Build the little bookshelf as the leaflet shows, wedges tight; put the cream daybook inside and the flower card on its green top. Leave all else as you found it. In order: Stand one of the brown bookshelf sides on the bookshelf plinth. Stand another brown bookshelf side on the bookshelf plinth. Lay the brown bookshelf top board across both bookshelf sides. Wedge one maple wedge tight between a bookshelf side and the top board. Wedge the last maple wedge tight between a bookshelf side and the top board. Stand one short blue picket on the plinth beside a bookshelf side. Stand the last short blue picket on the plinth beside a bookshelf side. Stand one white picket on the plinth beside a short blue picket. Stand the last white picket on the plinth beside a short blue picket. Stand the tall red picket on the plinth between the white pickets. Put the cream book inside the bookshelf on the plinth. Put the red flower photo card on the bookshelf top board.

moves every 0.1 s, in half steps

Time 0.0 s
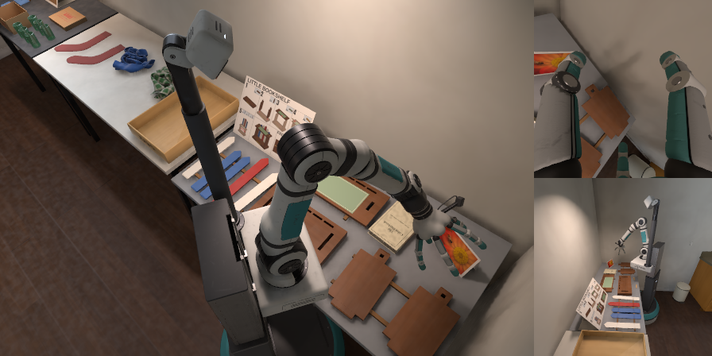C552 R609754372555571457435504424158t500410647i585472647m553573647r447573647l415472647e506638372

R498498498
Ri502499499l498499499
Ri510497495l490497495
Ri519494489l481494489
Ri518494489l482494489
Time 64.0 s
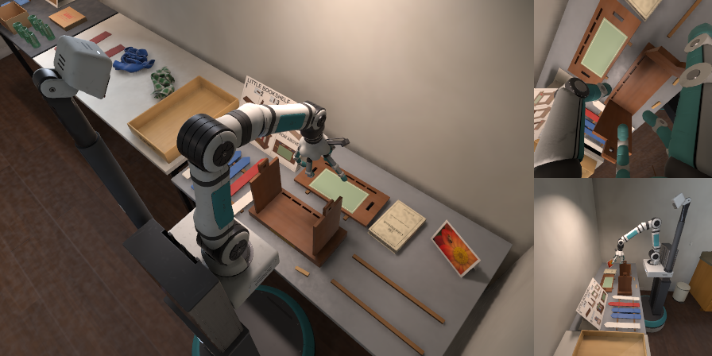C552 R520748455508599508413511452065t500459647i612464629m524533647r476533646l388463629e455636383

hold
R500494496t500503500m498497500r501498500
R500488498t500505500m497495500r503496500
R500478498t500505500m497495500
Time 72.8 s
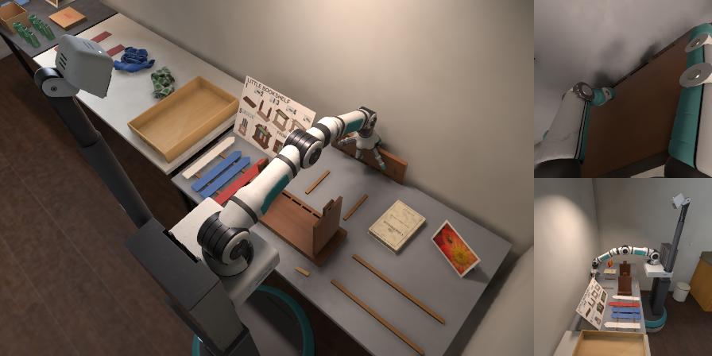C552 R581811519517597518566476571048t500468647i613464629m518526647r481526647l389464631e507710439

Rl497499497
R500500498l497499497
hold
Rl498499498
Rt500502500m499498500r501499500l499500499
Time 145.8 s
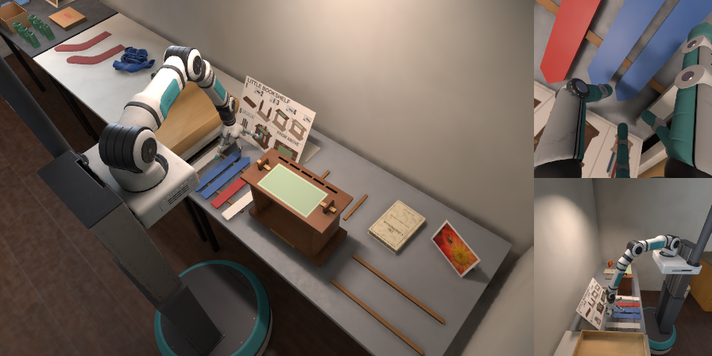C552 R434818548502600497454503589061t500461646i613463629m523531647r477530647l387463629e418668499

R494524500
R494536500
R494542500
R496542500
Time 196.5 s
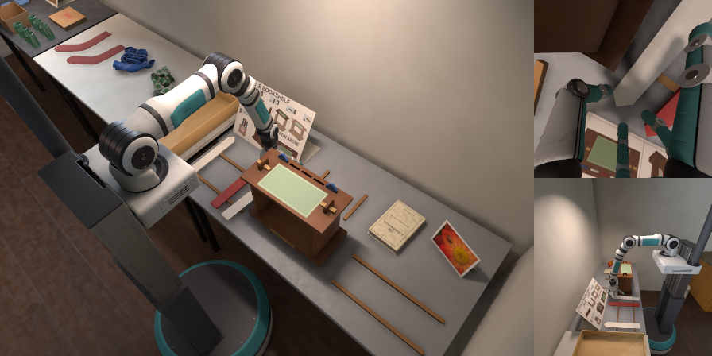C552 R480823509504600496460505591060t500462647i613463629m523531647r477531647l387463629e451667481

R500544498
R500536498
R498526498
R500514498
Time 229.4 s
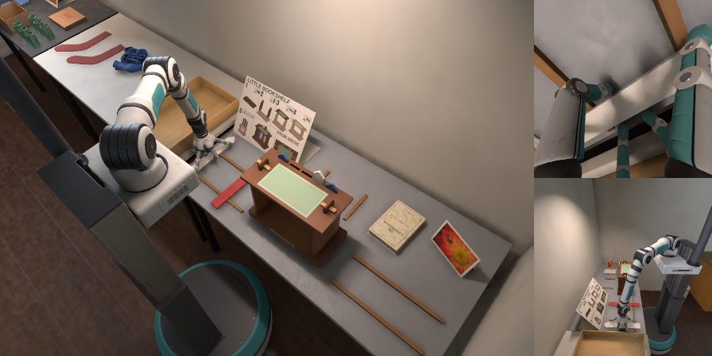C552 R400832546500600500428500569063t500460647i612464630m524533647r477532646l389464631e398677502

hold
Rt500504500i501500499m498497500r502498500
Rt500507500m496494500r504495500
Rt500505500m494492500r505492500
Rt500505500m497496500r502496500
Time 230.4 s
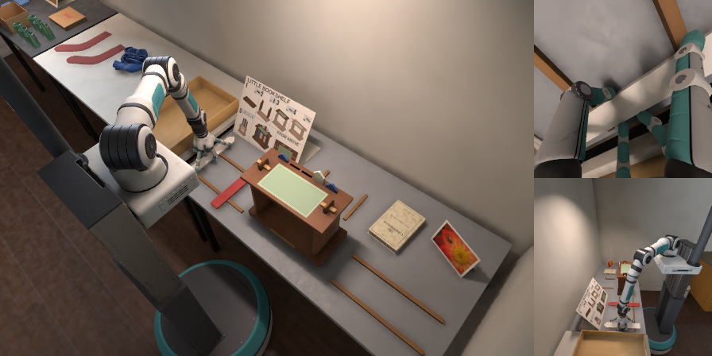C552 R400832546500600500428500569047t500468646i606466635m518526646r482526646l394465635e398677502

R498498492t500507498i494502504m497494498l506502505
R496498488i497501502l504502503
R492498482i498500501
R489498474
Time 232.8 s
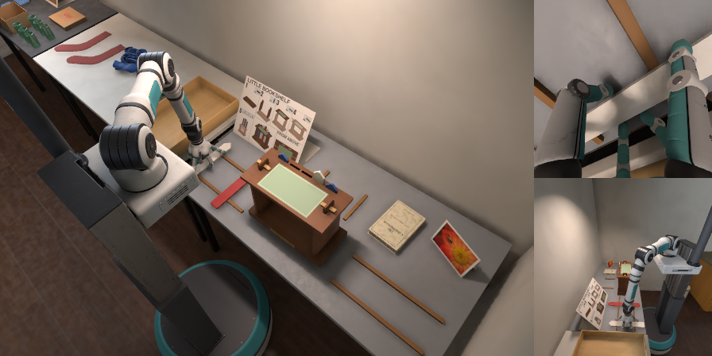C552 R395832536500600500428500569059t500462647i599467641m521531647r479531646l401467640e395673502

R500492498i499500501
R500486498i504499497l496499497
R502478500i509498493m501500500r499500500l494498495
R510470508500504500500i506499495l495499496
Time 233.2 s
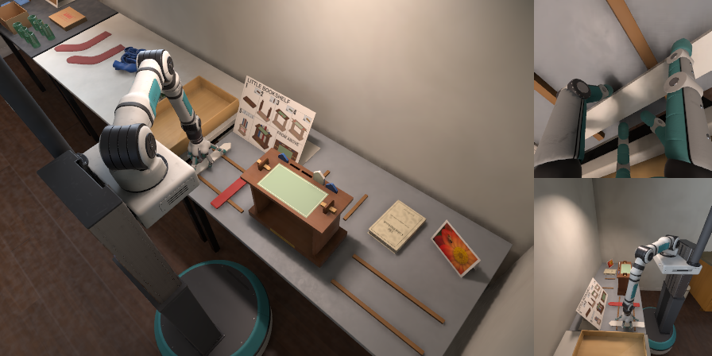C552 R395829536500600500428500569059t500462647i600467640m521531647r479530646l399467639e395670502

R520466516500508500500i511497491l490497492
R529464527500510500500i510497492
R539468535500514500500l492498493
R545474545500516500500i507498494l496499496
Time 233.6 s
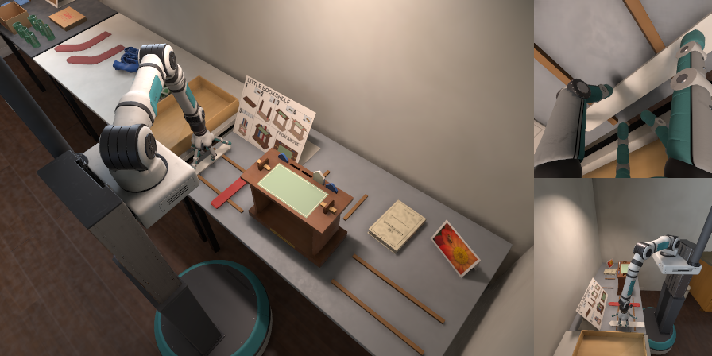C552 R402822542500600500434500575060t500462647i609465633m522531647r478530646l391465633e399665502

R549480547500516500500l496499496
R551484549500518500500
R551488551500520500500
R549490547500518500500
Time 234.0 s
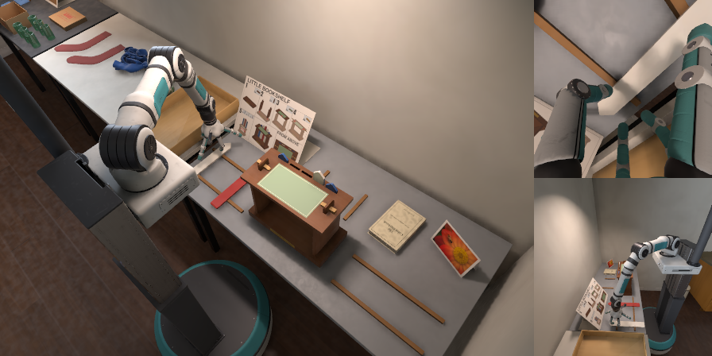C552 R413819554500600500445500583060t500462647i612464630m522531647r478530646l388464630e406669501

R541492539502514500500
R531492529502510498500
R520494516500508498500
R512494510
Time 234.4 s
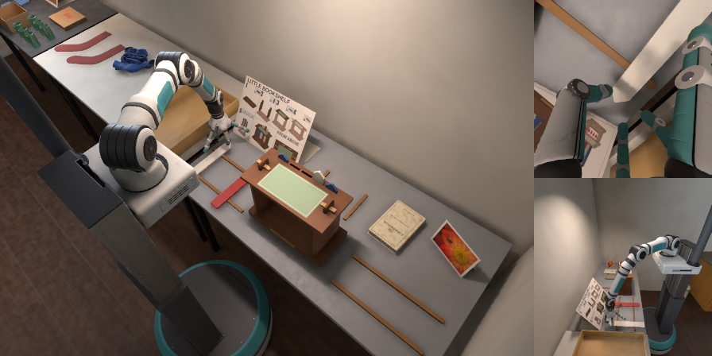C552 R420818561501600500452500588060t500462647i612464630m522531647r478530646l388464629e409673501

hold
hold
hold
R500504496
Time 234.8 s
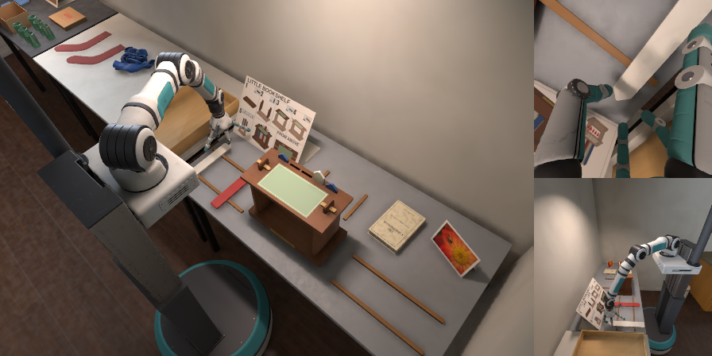C552 R421818561501600500453500588060t500462647i613464630m522531647r478530646l388464629e410673500

R500512496
R500524496
R500534498502502500500
R500542496
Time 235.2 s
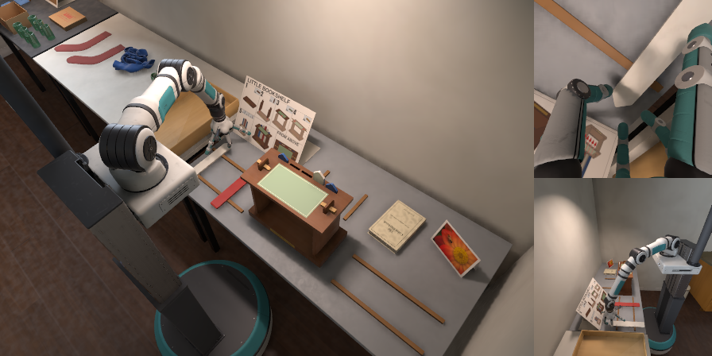C552 R421825561501600500453500588060t500462647i613464630m522531647r478530646l388464629e409679500

R500544498
R500536498
R500524496
R500512498
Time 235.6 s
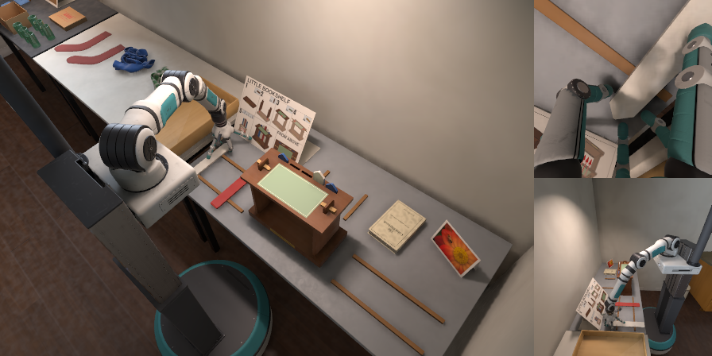C552 R421832561501600500453500588060t500462647i613464630m522531647r478530646l388464629e409689498

R500506498
R500502498
hold
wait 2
Rt500504500m498497500r502498500
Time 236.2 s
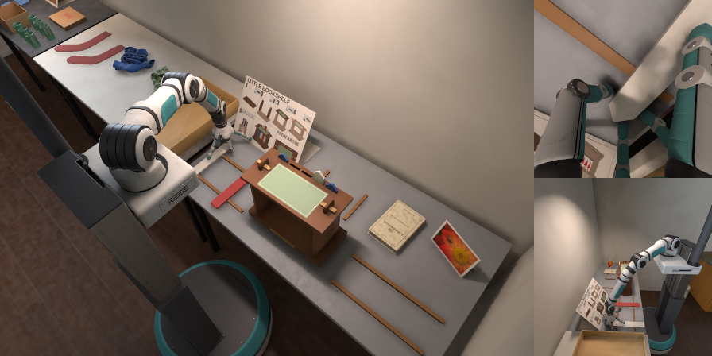C552 R421833561501600500453500588060t500462647i613464630m522531647r478530646l388464629e409690498

Rt500507500m496494500r504495500
Rt500510500m494491500r506492500
Rt500508500m494491500r506491500
Rt500504499m498497499r502498499l501500501
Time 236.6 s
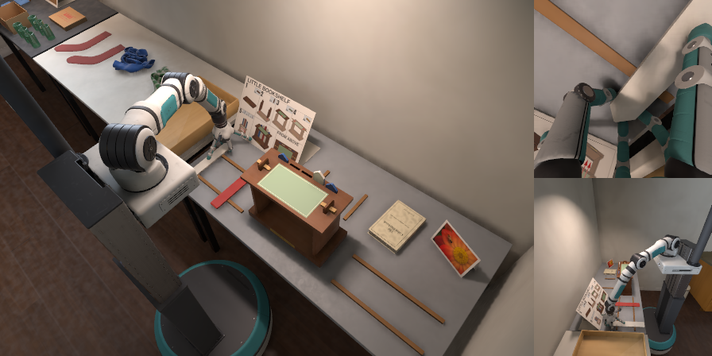C552 R421833561501600500453500588044t500470647i613464630m518525648r483524647l388464629e409690498

Rt500507496i497501502m497495496r502497497l504501504
Rt500512494i494502505m494491494r503495496l506502505
Ri494502505l506502505
Ri494502505m494489495r503495498l506502505
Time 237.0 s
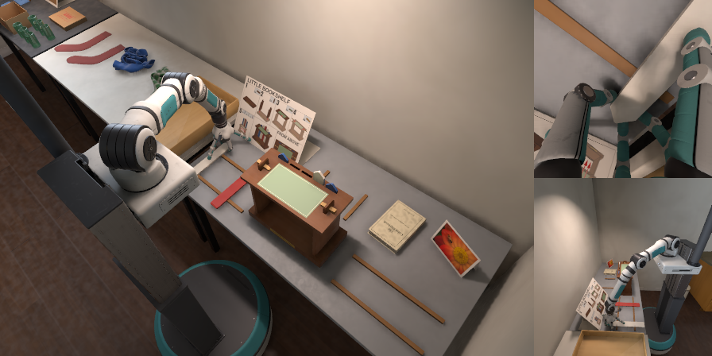C552 R421833561501600500453500588041t500472646i609465632m518526646r485521644l393465634e409690498

Ri494502505m494489496l506502505
R500494498i494502505l506502504
R500490496i494502505l506502504
R498480496i494502505r503496499l506502504
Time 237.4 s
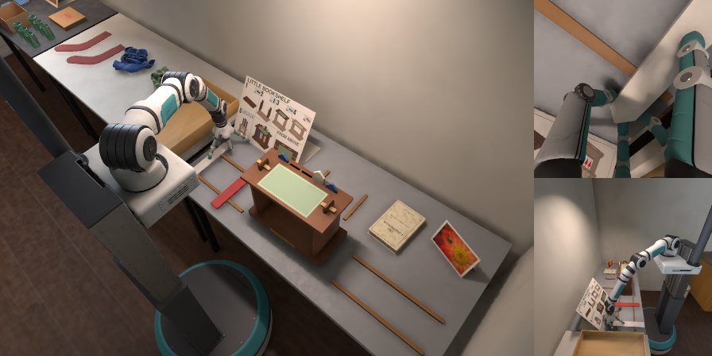C552 R421832561500600500453500588040t500472646i606466635m517526646r485521644l400467639e409689498

R496466494i494502505l507502504
R494448492i494502504l507502504
R492432488500500500500
R486416484m495488495l504502502
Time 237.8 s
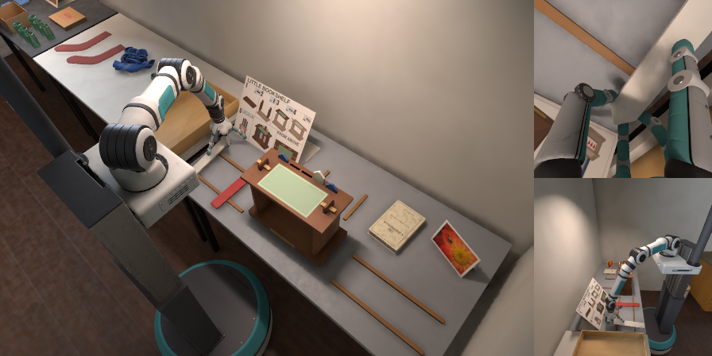C552 R420822560501600501453500588040t500472646i599468640m517526646r486521645l407470643e409676500

R480406480i496501502
R477404472i495501503l503501501
R471406467498500502500
R465408461496500504500i496501502m495487495r501500499
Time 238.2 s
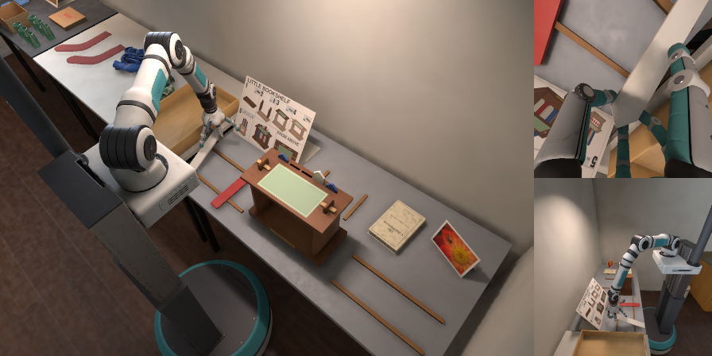C552 R414802555500600501453499588038t500472646i595469643m517526646r488518644l410471645e406652500

R461412457494500504500m496488495r500499499
R457418453494500504500
R451422449494500506500i498501501
R447428443492500508500
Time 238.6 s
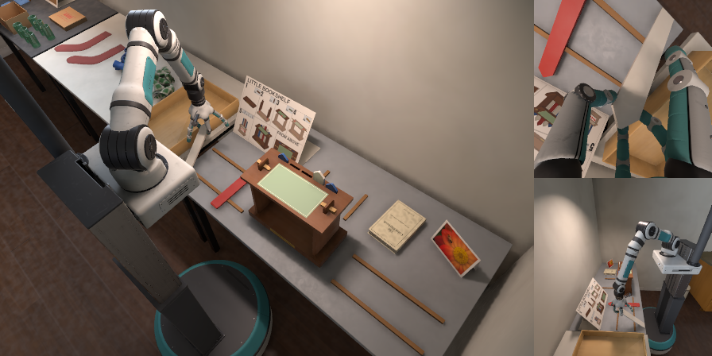C552 R405783545497600498453501589037t500472646i592470644m518526646r488517643l411471645e402633494

R445436439492500506500
R441444437492500506500
R439450435494500506500i498500500m495487495
R441458435494500506500
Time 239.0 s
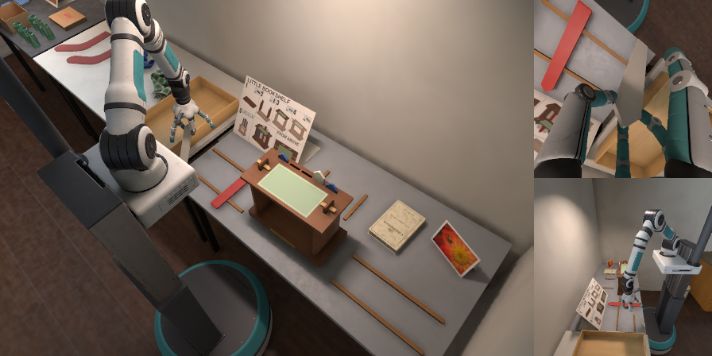C552 R392771531493600493453503588037t500473646i590471645m518526646r488517643l411471645e395619487

R445466439494500506500
R451474449494500506500
R461482459494500506500
R473490469
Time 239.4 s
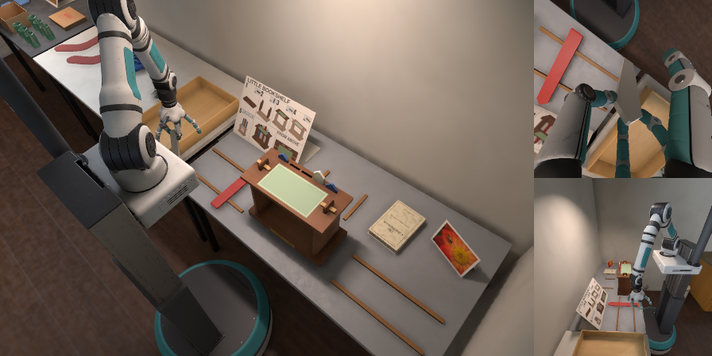C552 R381765520490599489453505588036t500473645i589471645m518525646r488517643l411471645e390612482

R484494480t500509497m493489495r501499500
R492496488498500502500
R498496494
Rm494487495
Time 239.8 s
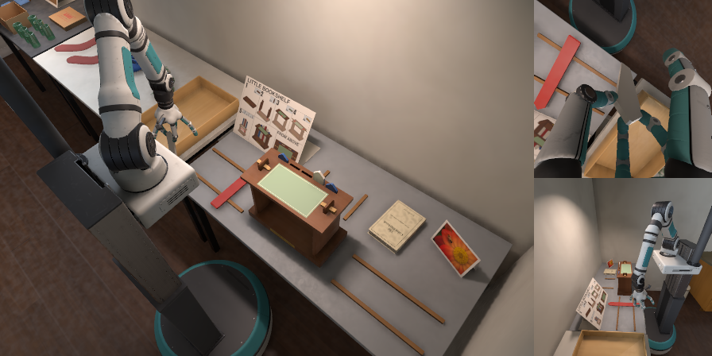C552 R378765518489599488453505588034t500474646i589471645m516525646r488516643l411471645e389611481

R500498498
hold
hold
hold
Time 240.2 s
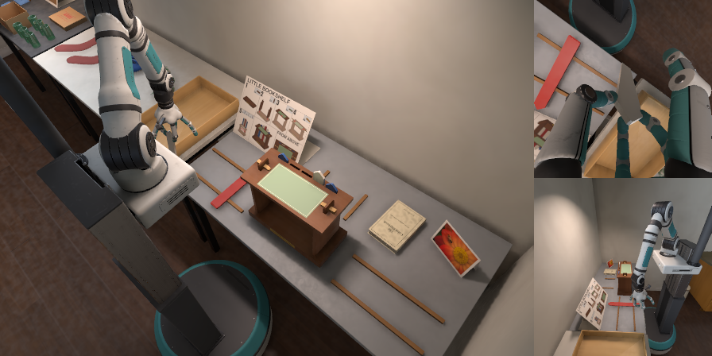C552 R378765518488599488453505588034t500474646i589471645m516525646r488516643l411471645e389611481

R500494496
R502488496
R504480496500502500500
R510472494500506500500
